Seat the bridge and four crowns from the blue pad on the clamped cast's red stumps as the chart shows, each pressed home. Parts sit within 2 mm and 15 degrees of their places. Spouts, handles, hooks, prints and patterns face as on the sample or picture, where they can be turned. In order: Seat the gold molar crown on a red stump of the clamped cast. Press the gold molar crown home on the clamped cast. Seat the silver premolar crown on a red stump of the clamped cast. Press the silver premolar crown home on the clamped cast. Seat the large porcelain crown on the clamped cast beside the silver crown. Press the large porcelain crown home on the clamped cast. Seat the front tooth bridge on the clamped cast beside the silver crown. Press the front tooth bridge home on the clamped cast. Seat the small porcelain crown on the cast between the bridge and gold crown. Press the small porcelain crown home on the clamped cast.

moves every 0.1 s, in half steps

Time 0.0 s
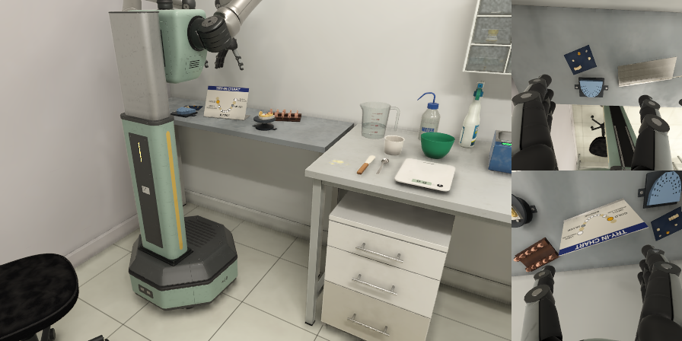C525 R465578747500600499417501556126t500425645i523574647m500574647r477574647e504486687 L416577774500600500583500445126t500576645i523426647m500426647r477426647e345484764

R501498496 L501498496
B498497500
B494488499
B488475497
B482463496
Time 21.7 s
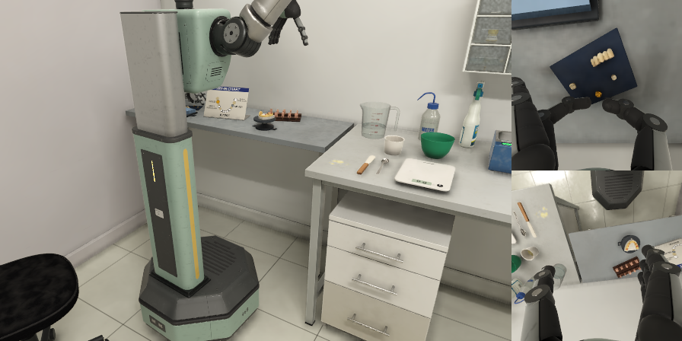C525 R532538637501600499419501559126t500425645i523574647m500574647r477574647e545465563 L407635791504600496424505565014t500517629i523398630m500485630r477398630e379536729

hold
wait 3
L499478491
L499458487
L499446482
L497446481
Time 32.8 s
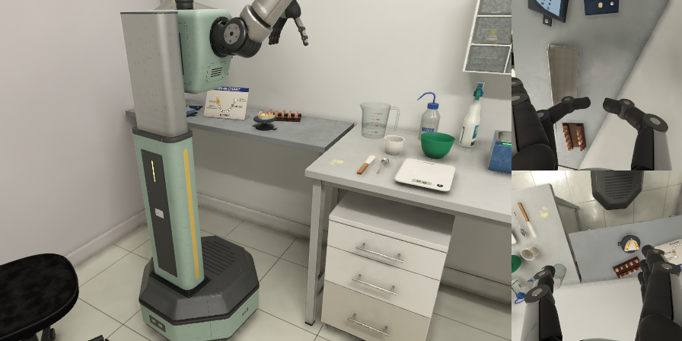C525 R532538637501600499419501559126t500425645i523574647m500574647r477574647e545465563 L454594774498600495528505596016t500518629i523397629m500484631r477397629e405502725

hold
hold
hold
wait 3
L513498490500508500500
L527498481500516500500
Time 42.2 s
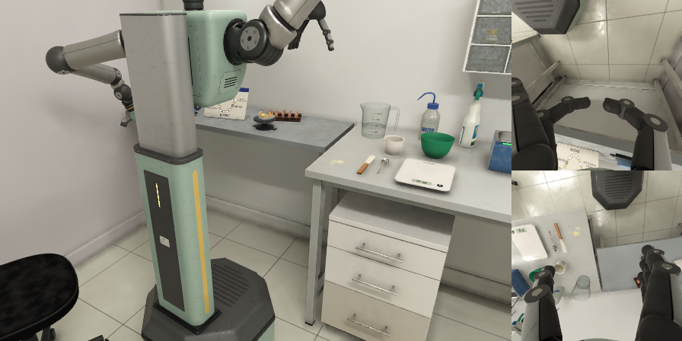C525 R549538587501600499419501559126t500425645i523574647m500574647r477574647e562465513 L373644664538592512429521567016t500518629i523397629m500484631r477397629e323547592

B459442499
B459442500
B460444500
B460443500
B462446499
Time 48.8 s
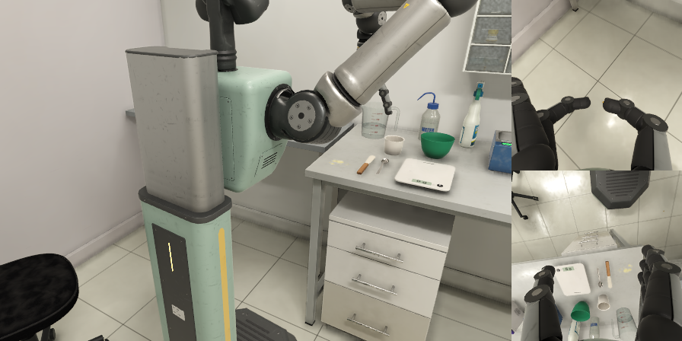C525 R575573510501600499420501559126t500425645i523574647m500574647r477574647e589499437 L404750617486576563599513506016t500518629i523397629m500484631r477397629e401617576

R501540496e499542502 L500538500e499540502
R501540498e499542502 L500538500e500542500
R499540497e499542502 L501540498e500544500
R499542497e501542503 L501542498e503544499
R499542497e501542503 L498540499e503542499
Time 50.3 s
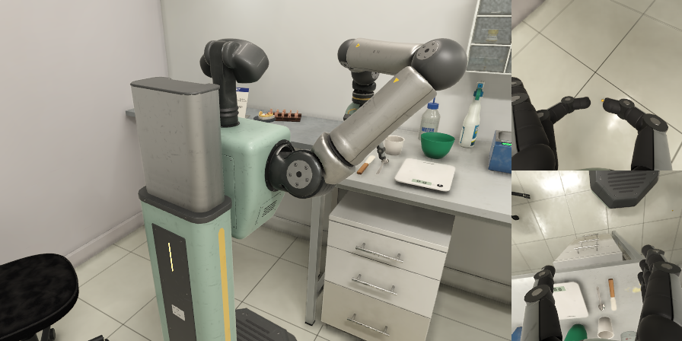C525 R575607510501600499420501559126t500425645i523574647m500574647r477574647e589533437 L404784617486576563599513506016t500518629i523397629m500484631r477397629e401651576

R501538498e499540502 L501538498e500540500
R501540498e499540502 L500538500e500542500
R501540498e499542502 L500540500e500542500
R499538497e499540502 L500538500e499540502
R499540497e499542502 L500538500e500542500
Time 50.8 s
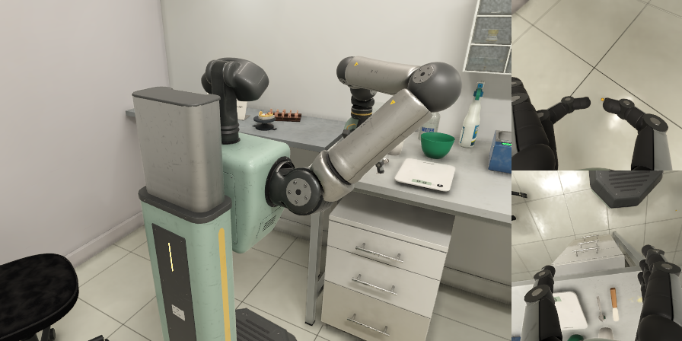C525 R575618510501600499420501559126t500425645i523574647m500574647r477574647e589544437 L404795617486576563599513506016t500518629i523397629m500484631r477397629e401662576

R499540497e499540502 L500538500e500540500
R501538498e499540502 L501538498e500540500
R501542498e501542503 L501540498e503544499
R501540498e501540503 L500538500e500540500
R499540497e502542501 L500540500e500542500
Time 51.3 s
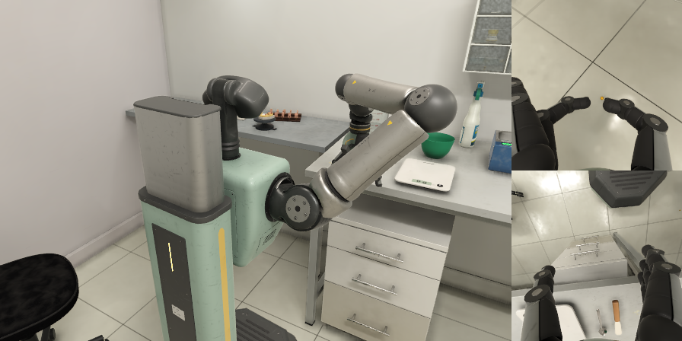C525 R575629510501600499420501559126t500425645i523574647m500574647r477574647e589555437 L404806617486576563599513506016t500518629i523397629m500484631r477397629e401673576

R499536497e497540501 L500536500e499540502
R499532497e496538500 L500532500e496534505
R501526498e494532500 L500524500e493528506
R501520498e497524501 L500518500e497522503
R501512498e499514502 L500512500e500514500
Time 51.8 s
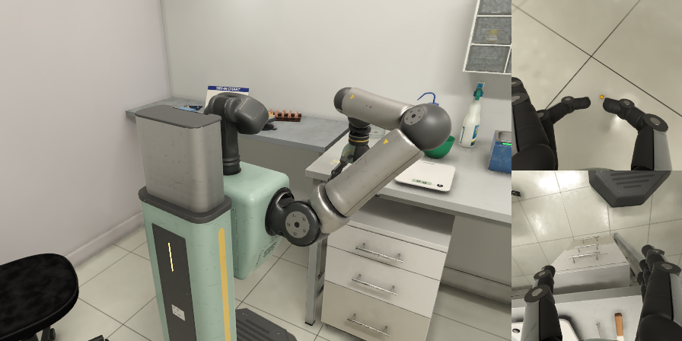C525 R575637510501600499420501559126t500425645i523574647m500574647r477574647e588564437 L404814617486576563599513506016t500518629i523397629m500484631r477397629e400681577

R498506499
hold
L501500498
hold
hold
hold
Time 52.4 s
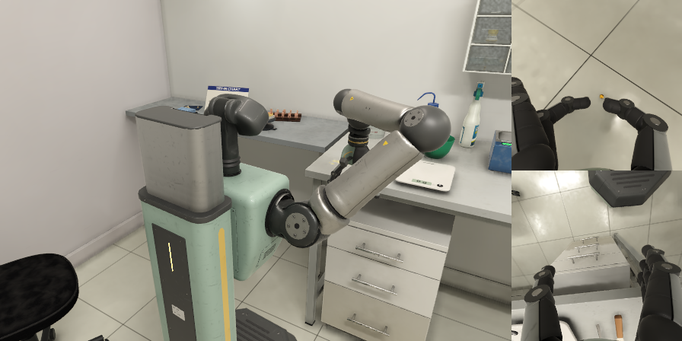C525 R575638510501600499420501559126t500425645i523574647m500574647r477574647e588565437 L404815617486576563599513506016t500518629i523397629m500484631r477397629e400682577

R501506498e500508500 L500506500e500508500
R501520498e500522500 L500520500e500522500
R501536498e502536501 L501534498e500536500
R501548498e504546501 L500546500e503548497
R499554497e506550502 L500554500e507556494
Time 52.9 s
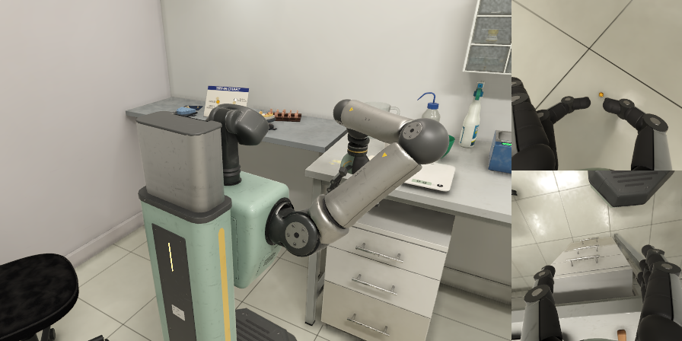C525 R575647510501600499420501559126t500425645i523574647m500574647r477574647e588572437 L404824617486576563599513506016t500518629i523397629m500484631r477397629e401689576

R499548497e504546501 L500548500e506550496
R501540498e502542501 L500538500e500540500
R501534498e497538501 L499532502e497534503
R501524498e494532500 L500522500e493526506
hold
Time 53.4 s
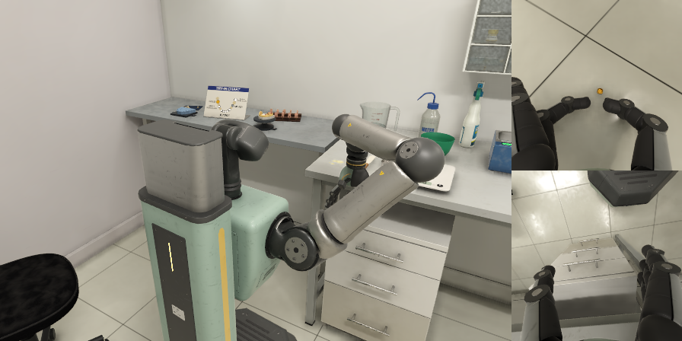C525 R575656510501600499420501559126t500425645i523574647m500574647r477574647e588583437 L404833617486576563599513506016t500518629i523397629m500484631r477397629e400700577

R499500497
hold
hold
L500500500
hold
L501502503
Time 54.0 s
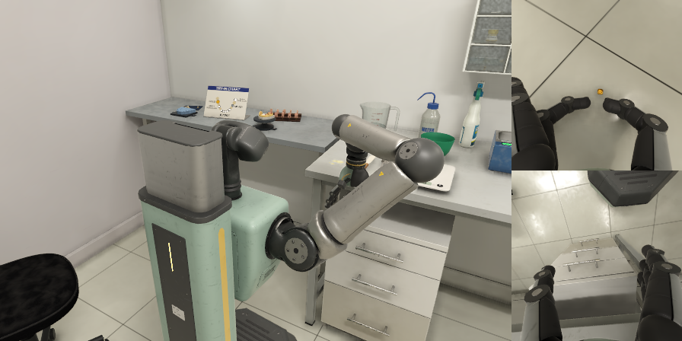C525 R575656510501600499420501559126t500425645i523574647m500574647r477574647e588583437 L404833617486576563599513506016t500518629i523397629m500484631r477397629e400700577

L500504504500502500500
L501506509501504498500
L500506511501506498500
L501508509500506500500
L501506509502504501500e501512492
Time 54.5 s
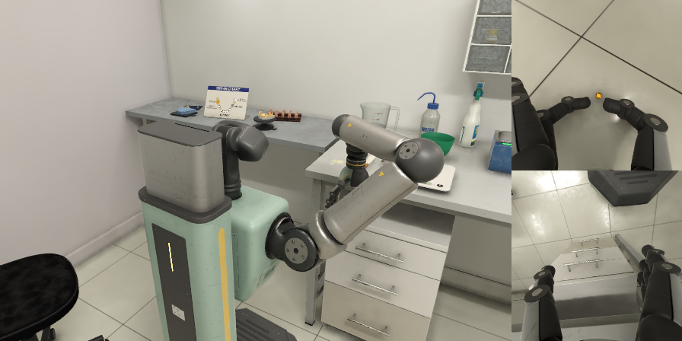C525 R575656510501600499420501559126t500425645i523574647m500574647r477574647e588583437 L405836619489576564599513502016t500518629i523397629m500484631r477397629e402702576

L503506510502504501500e498512488
L500506511500504500500e500510489
L501508509
L500508506
L498506506
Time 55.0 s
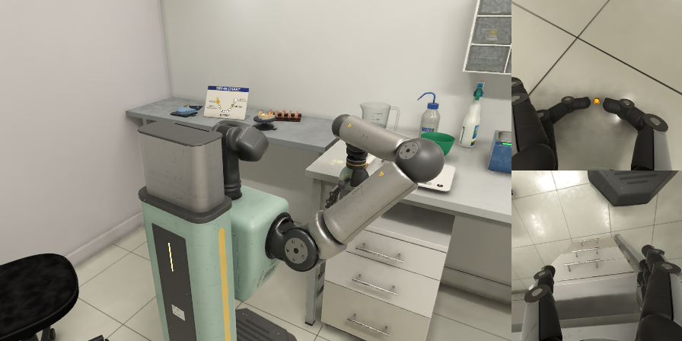C525 R575656510501600499420501559126t500425645i523574647m500574647r477574647e588583437 L405838622490576564599513500016t500518629i523397629m500484631r477397629e402705573

hold
L499500502
hold
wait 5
L500500500
hold
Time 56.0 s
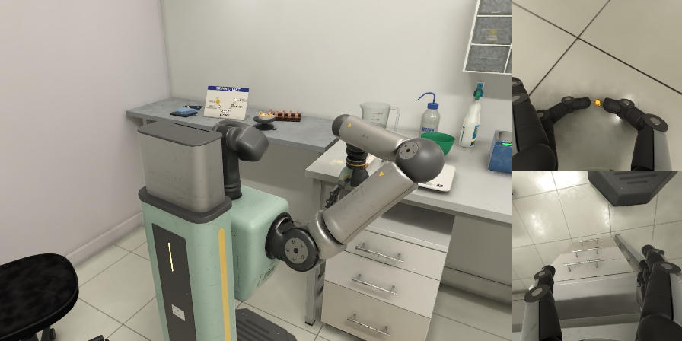C525 R575656510501600499420501559126t500425645i523574647m500574647r477574647e588583437 L404838622490576564599513500016t500518629i523397629m500484631r477397629e403705573

L500502500
hold
L500498500
Lt500501501
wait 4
L501498498t500501501
hold
hold
Lt500501500
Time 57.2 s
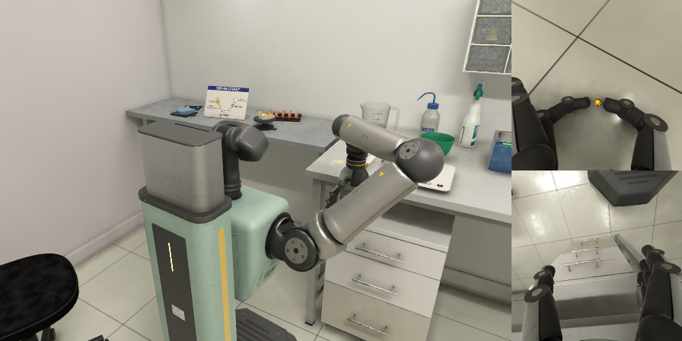C525 R575656510501600499420501559126t500425645i523574647m500574647r477574647e588583437 L404839622490576564599513500017t500518629i523397629m500484631r477397629e403705573

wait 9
Lt500497500m500504500
Lt500495500m500505500
Lm500505500
L499498502t500496500m500505500
Lt500496500m500505500
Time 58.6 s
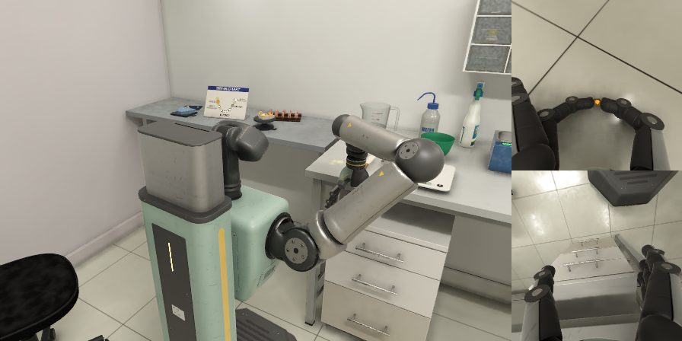C525 R575656510501600499420501559126t500425645i523574647m500574647r477574647e588583437 L404839622490576564599513500006t500514629i523397629m500490631r477397629e403706573

Lm500505500
Lt500496500m500505500
Lt500500499i500501501m500503498r500501501
Lt500499498i500504503m500505496r500506505
Li500506505
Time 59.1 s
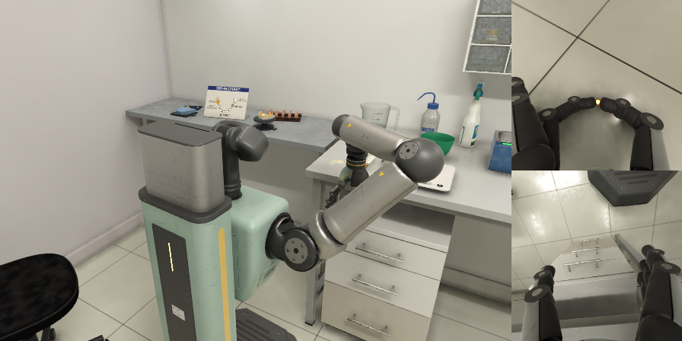C525 R575656510501600499420501559126t500425645i523574647m500574647r477574647e588583437 L404839622490576564599513500004t500514630i523400631m500492631r477400632e403705573

Lt500496498i500506505m500506497r500506505
Li500506505r500506505
Li500506505r500506505
hold
Li500501500r500502501
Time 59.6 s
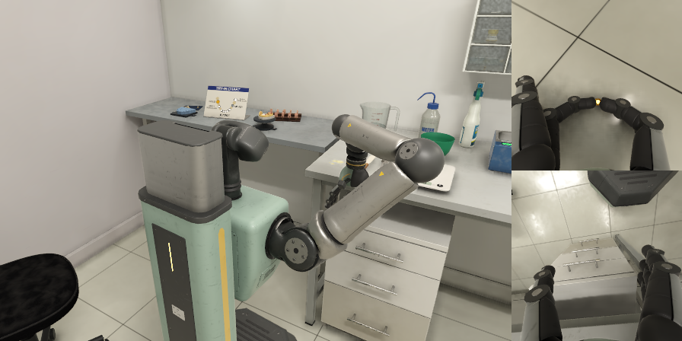C525 R575656510501600499420501559126t500425645i523574647m500574647r477574647e588583437 L404839622490576564599513500004t500513630i523408638m500492631r477405636e403705573

hold
hold
Li500499499r500497498
Li500499499r500497498
hold
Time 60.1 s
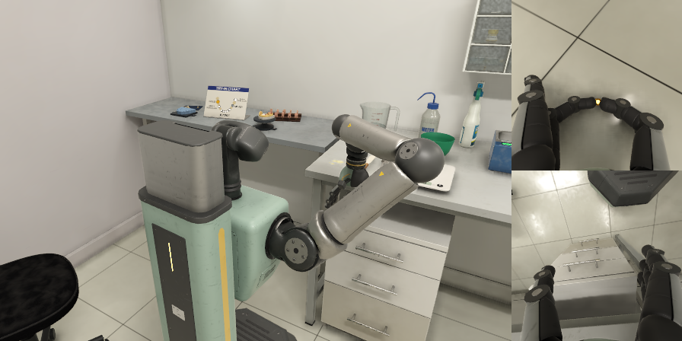C525 R575656510501600499420501559126t500425645i523574647m500574647r477574647e588583437 L404839622490576564599513500004t500513630i523413641m500492631r477405635e403705573

Li500498499r500497497
Li500498499r500497497
Li500499499
Li500499499r500497498
hold
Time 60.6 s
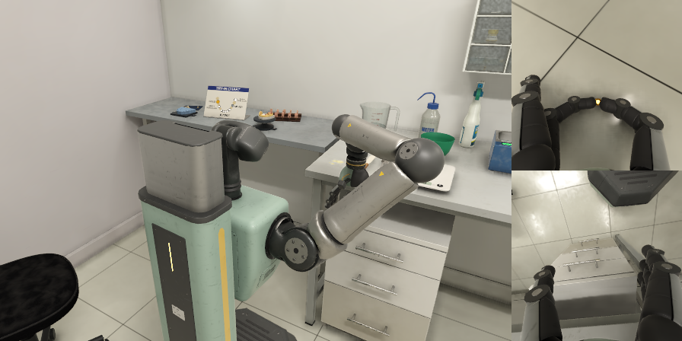C525 R575656510501600499420501559126t500425645i523574647m500574647r477574647e588583437 L404839622490576564599513500004t500513630i523413641m500492631r477404635e403705573

hold
Li500497498r500497497
Lt500497498i500497498r500497497
Li500497498m500505497
Li500497498r500497498
Li500497498
Li500497498r500497497
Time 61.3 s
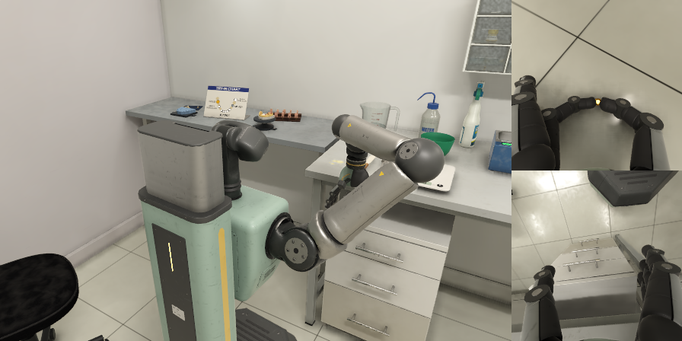C525 R575656510501600499420501559126t500425645i523574647m500574647r477574647e588583437 L404839622490576564599513500004t500513630i523408638m500492631r477402633e403706573

Lr500499499
hold
L500490500
L500482500
L499476502
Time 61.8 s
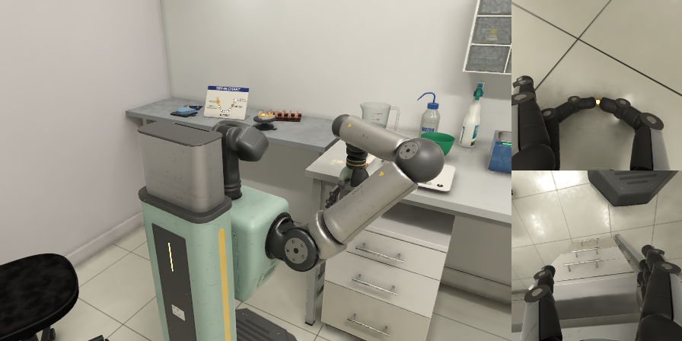C525 R575656510501600499420501559126t500425645i523574647m500574647r477574647e588583437 L405837622490576564599513500004t500513630i523406637m500492631r477401632e402704574

L500478500
L500486500
hold
hold
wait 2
R501498498 L500496500
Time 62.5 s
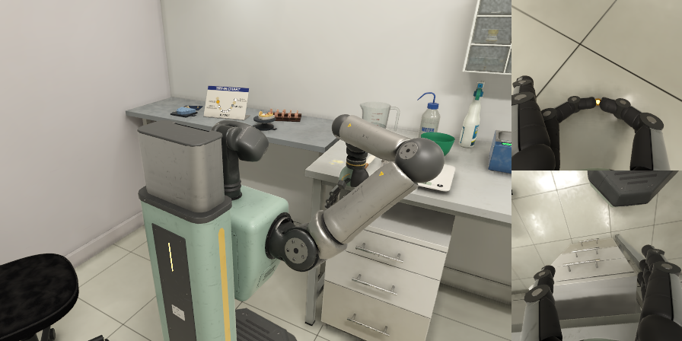C525 R575656510501600499420501559126t500425645i523574647m500574647r477574647e588583437 L404834622490576564599513500004t500513630i523406637m500492631r477401632e400701575

R501492498e499494502 L500492500e500494500
R499486497e499486502 L500486500e503488499
R499480497e501480503 L500478500e503482499
R501474498e501474503 L500472500e501476498
R501468498e501468503 L500466500e501470498
